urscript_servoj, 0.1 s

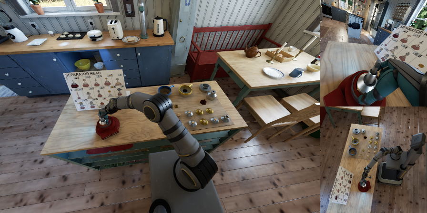R joints -30 52 19 76 29 18 -22, 442 472 100, -28 32 -91, 74 67 1, 47, tips 13 -2 104, 12 78 105, 5 37 62. Torso joints 559. Base. Head -8 52. Camera 14 149 724, 61 -9 -79, -15 -99 0
servoj([-0.5257, 0.9014, 0.3252, 1.3351, 0.5065, 0.3055, -0.3786])
rq_move(107)
set_thumb([0.013, -0.002, 0.104])
set_index([0.012, 0.078, 0.105])
set_middle([0.005, 0.037, 0.062])
set_torso([0.559])
set_base([0.000, 0.000, 0.0000])
set_head([-0.1477, 0.9082])

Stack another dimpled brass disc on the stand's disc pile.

servoj([-0.4006, 0.8228, 0.3881, 1.4693, 0.5294, 0.2717, -0.4387])
rq_move(112)
set_thumb([0.013, 0.000, 0.104])
set_base([0.000, 0.000, -0.0001])
